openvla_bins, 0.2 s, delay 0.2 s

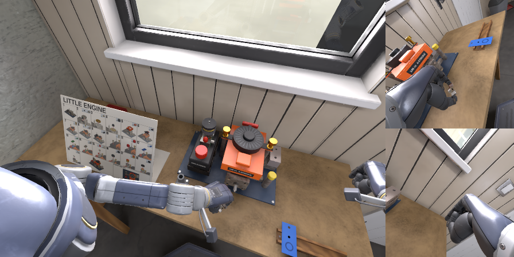R 490 147 532, 19 31 93, 39 -90 22, 0, tips 21 44 80, 17 48 125, 6 44 74, -10 40 66, -22 38 60. L 101 275 612, 12 66 74, -88 42 -23, 17, tips 14 -25 124, 15 -71 126, 6 -44 68, -10 -41 61, -21 -40 55. Base. Camera 689, 0 -65 -76

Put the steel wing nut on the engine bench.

128 128 128 128 128 128 0 128 128 128 128 128 128 128 128 128 128 128 128 128 128 128 133 133 124 103 135 117 5 128 128 128 128 128 128 128 128 128 128 128 128 128 128 128 128 128 128
